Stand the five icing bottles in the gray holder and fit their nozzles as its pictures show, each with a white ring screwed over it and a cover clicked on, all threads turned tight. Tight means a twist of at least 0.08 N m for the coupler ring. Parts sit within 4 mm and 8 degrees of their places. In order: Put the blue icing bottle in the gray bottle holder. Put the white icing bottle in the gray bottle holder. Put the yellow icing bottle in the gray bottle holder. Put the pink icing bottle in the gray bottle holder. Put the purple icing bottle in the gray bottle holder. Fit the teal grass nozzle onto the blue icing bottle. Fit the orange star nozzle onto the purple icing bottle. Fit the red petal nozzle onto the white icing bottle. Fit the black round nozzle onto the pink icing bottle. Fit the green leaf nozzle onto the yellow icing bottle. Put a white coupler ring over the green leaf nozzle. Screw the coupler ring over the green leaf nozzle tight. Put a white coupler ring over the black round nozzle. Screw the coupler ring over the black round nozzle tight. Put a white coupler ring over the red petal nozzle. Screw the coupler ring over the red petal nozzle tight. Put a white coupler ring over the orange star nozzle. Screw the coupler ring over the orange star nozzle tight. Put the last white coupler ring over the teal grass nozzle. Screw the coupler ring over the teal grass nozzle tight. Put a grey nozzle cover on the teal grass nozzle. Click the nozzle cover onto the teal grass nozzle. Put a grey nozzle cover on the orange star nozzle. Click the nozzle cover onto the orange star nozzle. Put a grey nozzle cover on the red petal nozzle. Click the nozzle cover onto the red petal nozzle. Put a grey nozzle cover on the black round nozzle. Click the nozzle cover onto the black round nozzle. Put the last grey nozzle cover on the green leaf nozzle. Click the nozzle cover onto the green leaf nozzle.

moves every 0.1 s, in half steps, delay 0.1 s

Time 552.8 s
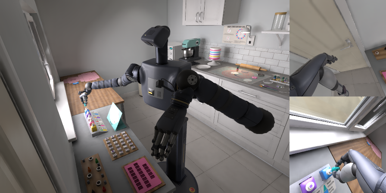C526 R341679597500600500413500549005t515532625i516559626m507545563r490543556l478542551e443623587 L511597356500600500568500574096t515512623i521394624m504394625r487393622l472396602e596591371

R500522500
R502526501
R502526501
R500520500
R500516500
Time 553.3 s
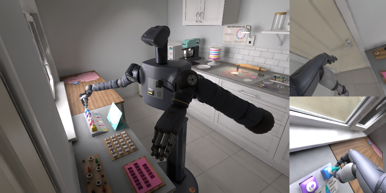C526 R341685597500600500413500549005t515532625i516559626m507545563r490543556l478542551e443625585 L511597356500600500568500574096t515512623i521394624m504394625r487393622l472396602e596591371

R500514500
R500512500
hold
hold
hold
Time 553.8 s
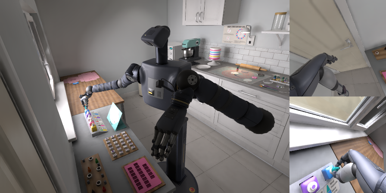C526 R341687597500600500413500549005t515532625i516559626m507545563r490543556l478542551e443626584 L511597356500600500568500574096t515512623i521394624m504394625r487393622l472396602e596591371

hold
hold
Rt501506498i501494498
R500500500500502500500t500501500i500499500
Rt500498500i500501500
R500496500500498500500t500497500i500503500
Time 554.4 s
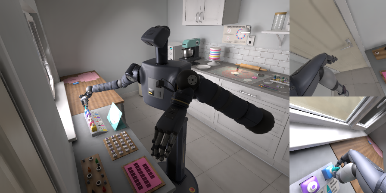C526 R341687597500600500413500550006t515531625i516560626m507545563r490543556l478542551e443626584 L511597356500600500568500574096t515512623i521394624m504394625r487393622l472396602e596591371

R500480500500492500500t500496500i499504500
R500464500500486500500t500493500i499509500m500500502r500499502l500499501
R502448496500480500500t500493500i499510500m500497504r500496503l501497503
R504440486500476500500m500499507r500499505l501498505
R513454460500474500500r500499504e520482520
